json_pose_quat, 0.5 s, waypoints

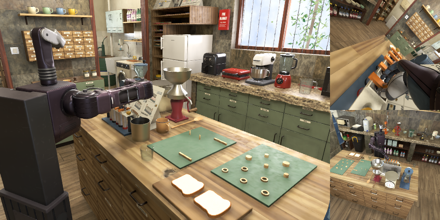R 588 15 1055, 3 -2 -100, 45 89 -1, 19, tips 12 23 104, 20 54 104, 5 56 106, -8 35 51, -18 33 45. Base. Camera -602 -785 1537, 87 37 -33, 39 -92 -1
{"arm": {"position": [0.588, 0.015, 1.055], "rotation": [0.019, 0.233, 0.972, -0.007], "gripper": 0.019, "thumb": [0.012, 0.023, 0.104], "index": [0.020, 0.054, 0.104], "middle": [0.005, 0.056, 0.106], "ring": [-0.008, 0.035, 0.051], "little": [-0.018, 0.033, 0.045]}, "base": [0.000, 0.000, 0.000]}

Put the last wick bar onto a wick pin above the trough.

{"arm": {"position": [0.550, 0.002, 1.130], "rotation": [0.008, 0.233, 0.972, -0.004], "gripper": 0.020, "index": [0.020, 0.055, 0.105], "ring": [-0.008, 0.034, 0.054], "little": [-0.018, 0.033, 0.049]}}
